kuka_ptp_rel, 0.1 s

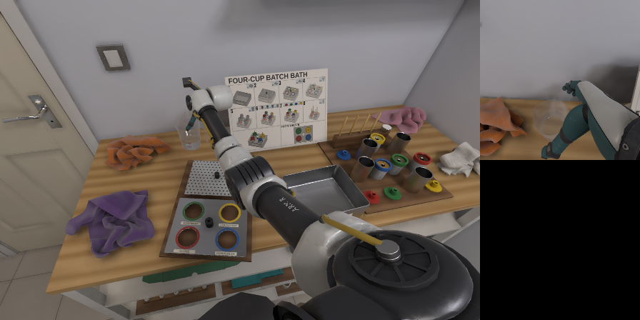R joints 54 13 49 15 -54 42, 745 -339 143, 38 46 -80, 77 -64 0, 96, tips 15 -22 118, 21 116 118, 4 116 119, -13 117 115, -28 111 98. Torso joints 394. Base. Head -37 45. Camera 65 -53 638, 56 -43 -71, -60 -80 1

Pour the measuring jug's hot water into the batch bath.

PTP_REL {A1 -0.07, A2 -0.92, A3 -1.62, A4 -2.31, A5 1.88, A6 2.19}
